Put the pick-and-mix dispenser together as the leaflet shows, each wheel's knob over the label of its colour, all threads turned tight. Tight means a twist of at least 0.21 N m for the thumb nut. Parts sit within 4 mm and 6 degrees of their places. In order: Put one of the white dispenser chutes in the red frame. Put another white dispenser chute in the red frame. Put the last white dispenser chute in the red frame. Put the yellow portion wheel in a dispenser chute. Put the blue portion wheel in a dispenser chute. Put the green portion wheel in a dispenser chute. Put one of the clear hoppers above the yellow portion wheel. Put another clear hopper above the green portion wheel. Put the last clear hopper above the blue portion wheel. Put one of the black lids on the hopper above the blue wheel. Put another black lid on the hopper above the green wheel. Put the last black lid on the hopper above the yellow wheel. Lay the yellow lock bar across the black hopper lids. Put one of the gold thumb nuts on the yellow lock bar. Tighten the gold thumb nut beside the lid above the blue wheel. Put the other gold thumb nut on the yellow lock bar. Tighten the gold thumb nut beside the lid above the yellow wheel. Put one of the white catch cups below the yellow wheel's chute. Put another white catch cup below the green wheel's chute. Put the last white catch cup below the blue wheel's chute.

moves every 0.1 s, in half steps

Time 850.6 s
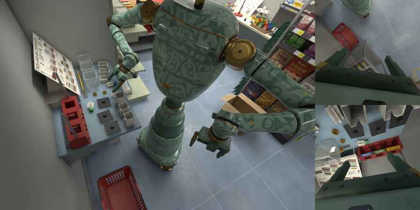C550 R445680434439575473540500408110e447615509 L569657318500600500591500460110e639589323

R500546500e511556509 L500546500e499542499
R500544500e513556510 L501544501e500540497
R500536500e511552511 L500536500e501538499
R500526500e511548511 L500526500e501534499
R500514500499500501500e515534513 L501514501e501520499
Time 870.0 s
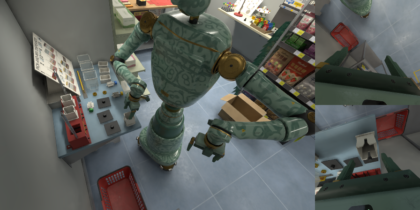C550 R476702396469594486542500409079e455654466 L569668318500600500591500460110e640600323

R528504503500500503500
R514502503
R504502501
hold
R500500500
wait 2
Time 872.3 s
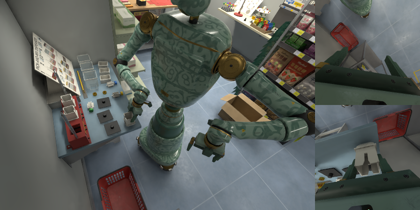C550 R479714397468594486541501409056e459657466 L569668318500600500591500460110e640600323

R497464500e490494498
R480450494e480486494
R459444487
R432448476
R414458469500498500500
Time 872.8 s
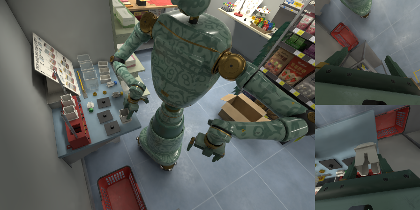C550 R471702394468594486541500409056e454653465 L569668318500600500591500460110e640600323

R406462466
R403460466
R406460466
R406460466500498500500
R406460466
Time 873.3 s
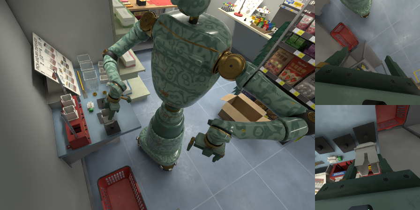C550 R446692385469594486542500409056e444643462 L569668318500600500591500460110e640600323

R406462466
R403466466
R404472465
R402480462499498501500
R406488460
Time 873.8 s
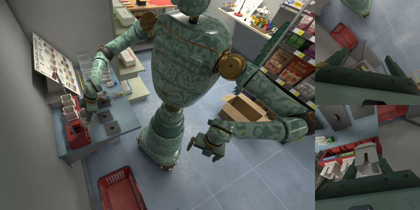C550 R420685375469594486543500410056e440636455 L569668318500600500591500460110e640600323

R418498465
R435506471
R456508481
R475506488
R489502494500498500500
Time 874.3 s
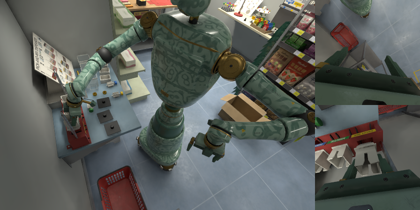C550 R405686369469594485543500410056e440633447 L569668318500600500591500460110e640600323

hold
R500500500
hold
hold
hold
hold
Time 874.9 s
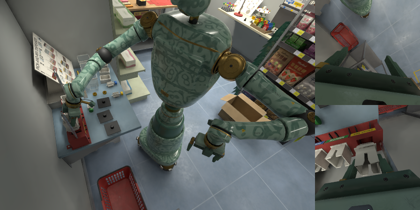C550 R404686368470594485544500410056e441633446 L569668318500600500591500460110e640600323

R501510501500500503500
R501524501
R501536501
R501540501499500501500
R501538501
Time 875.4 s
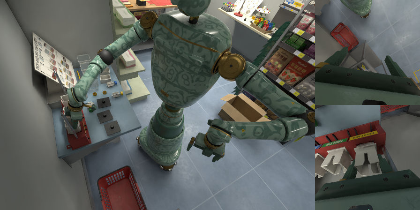C550 R405694368468594485544500410056e442635446 L569668318500600500591500460110e640600323

R501528501e503504497
R501520501
R500516500
hold
hold
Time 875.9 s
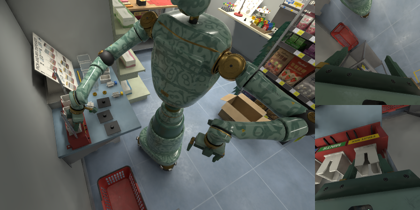C550 R405698368468594485544500410056e443636445 L569668318500600500591500460110e640600323

hold
R501500501500500500514
hold
hold
hold
R501490501
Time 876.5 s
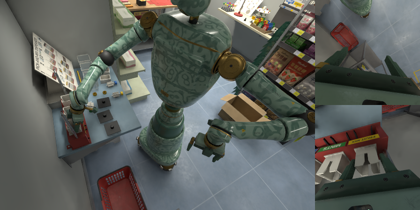C550 R405698368468594485544500410070e443636445 L569668318500600500591500460110e640600323

R507476504
R514458509
R520448512
R525452523500500500485
R531470537
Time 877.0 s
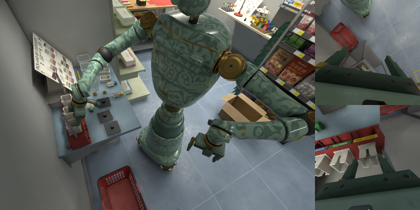C550 R409688372468593484544500410055e440635451 L569668318500600500591500460110e640600323

R536494557500502503500
R540514576499502504500
R545528587499502504500
R548532593
R549534594500502503500e504498593
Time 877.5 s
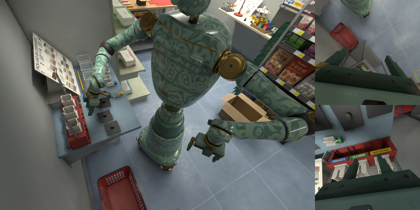C550 R421692393464592484543501410055e440638472 L569668318500600500591500460110e640600323

R547534594499502504500
R547534594499502504500
R549534594
R548532593497500503500
R547532591499502504500
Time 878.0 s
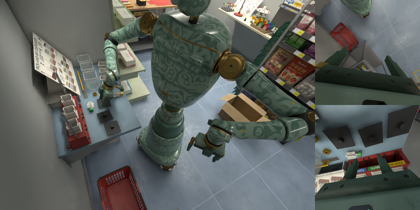C550 R433701417460590482542500409055e443635494 L569668318500600500591500460110e640600323

R547532594499502504500
R548532593499502504500
R548532593499502504500
R547534594499502504500
R545532593499502504500e513468543
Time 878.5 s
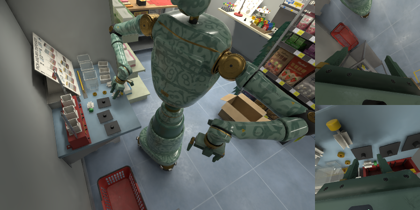C550 R445710442456588481540501408055e449628511 L569668318500600500591500460110e640600323

R547532594499502504500
R543528584
R536526571500500503500
R526518553500500503500
R516512534
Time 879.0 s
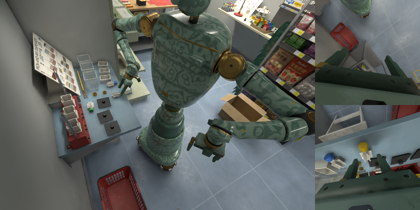C550 R454716460453586481540501408055e452622518 L569668318500600500591500460110e640600323

R510506519
hold
R501500501
R500500500499500501500
hold
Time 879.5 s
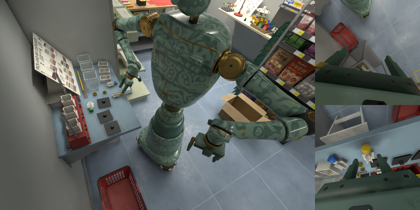C550 R455717462453586480540501408055e453622519 L569668318500600500591500460110e640600323

hold
R500516500501502499500
R499532499
R497542497
R499542499
